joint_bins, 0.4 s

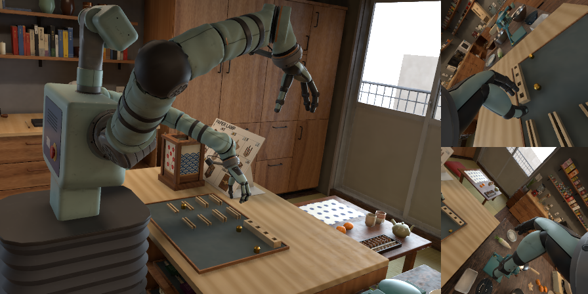R joints 36 129 -9 104 146 -82 41, 380 -409 525, 0 0 -100, 100 0 0, 81, tips 13 -10 103, 18 89 104, 3 89 105. L joints 80 31 -86 68 118 -45 -19, 545 -3 110, -1 1 -100, -30 95 1, 34, tips 13 -16 104, 18 -63 106, 3 -63 105. Torso joints 304. Base. Camera -251 -1069 664, 53 80 -27, 84 -53 8

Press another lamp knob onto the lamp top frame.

127 128 129 128 128 128 128 255 128 128 128 128 128 128 128 128 128 118 92 126 99 116 137 121 108 128 128 128 128 128 128 128 128 128 128 128 128 128
